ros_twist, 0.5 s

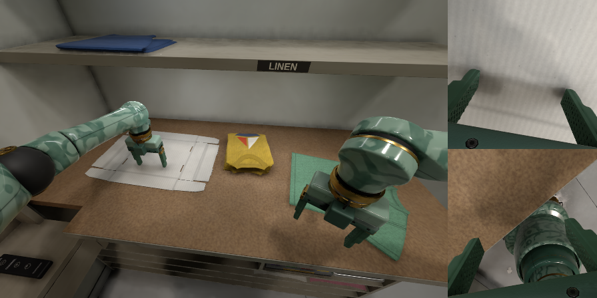R 379 -180 141, 0 0 -100, -50 -87 0, 90. L 638 335 22, -1 0 -100, -1 -100 0, 91. Base. Head 6 40. Camera 186 8 500, 76 7 -65, 10 -100 0

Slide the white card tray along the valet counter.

right_twist: {linear: {x: 0.000, y: 0.000, z: 0.000}, angular: {x: 0.00, y: 0.00, z: 0.00}}
right_gripper: {position: 0.090}
left_twist: {linear: {x: 0.001, y: 0.001, z: -0.008}, angular: {x: 0.00, y: 0.00, z: 0.00}}
left_gripper: {position: 0.091}
cmd_vel: {linear: {x: 0.000, y: 0.000}, angular: {z: 0.000}}
head: {pan: 0.00, tilt: 0.00}
